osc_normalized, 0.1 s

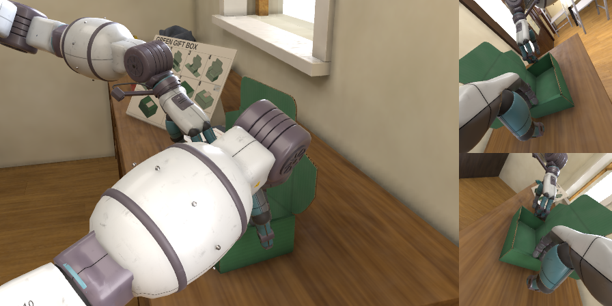R 679 -161 96, 20 5 -98, 16 98 8, 48, tips 21 24 153, 30 92 155, 6 92 154. L 641 128 100, 21 3 -98, -43 90 -7, 48, tips 21 -24 153, 30 -92 154, 6 -92 154. Base. Camera 407 -845 535, 28 88 -38, 95 -30 -1

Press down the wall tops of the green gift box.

[0.000, 0.000, 0.000, 0.000, 0.000, 0.000, 0.17, 0.000, 0.000, 0.000, 0.000, 0.000, 0.000, 0.000, 0.000, 0.000, -0.003, -0.001, -0.022, 0.000, 0.000, 0.000, 0.18, 0.000, 0.000, 0.000, 0.000, 0.000, 0.000, 0.000, 0.000, 0.000, 0.000, 0.000, 0.000]
